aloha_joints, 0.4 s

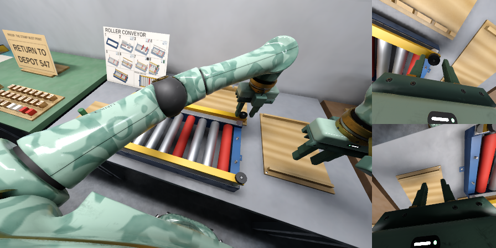R joints 141 55 -126 130 131 -89 92, 399 -243 157, 1 -1 -100, 0 100 0, 33. L joints 91 -15 -66 48 109 -128 -63, 556 -96 121, 1 0 -100, 22 -98 0, 43. Torso joints 250. Base. Head 17 52. Camera 176 22 469, 59 18 -78, 30 -95 0
[1.593, -0.269, -1.148, 0.842, 1.910, -2.237, -1.099, 0.40, 2.466, 0.966, -2.207, 2.264, 2.289, -1.560, 1.606, 0.30, 0.250, 0.000, 0.000, 0.000, 0.302, 0.902]

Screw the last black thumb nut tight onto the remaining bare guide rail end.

[1.633, -0.256, -1.232, 0.836, 1.973, -2.177, -0.289, 0.03, 2.467, 0.966, -2.207, 2.265, 2.290, -1.561, 1.607, 0.30, 0.250, 0.000, 0.000, 0.000, 0.300, 0.902]
